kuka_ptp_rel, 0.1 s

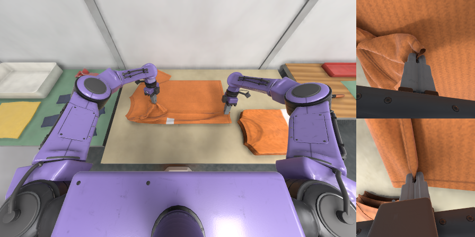R joints 92 33 46 62 -29 -92 -46, 516 -314 836, -40 0 -92, 92 0 -40, 4. L joints 91 10 45 47 -26 -85 -67, 595 162 850, -20 1 -98, 87 -45 -19, 3. Torso joints 804. Base. Head 0 62. Camera 115 0 1501, 47 0 -88, 0 -100 0

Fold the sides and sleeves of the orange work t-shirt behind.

R: PTP_REL {A1 -0.12, A2 -0.19, A3 0.01, A4 -0.39, A5 0.28, A6 -0.33, A7 -0.01}
R: GRIP(0.0)
L: PTP_REL {A1 -0.17, A2 -0.13, A3 0.00, A4 -0.37, A5 0.09, A6 -0.08, A7 -0.13}
L: GRIP(0.0)
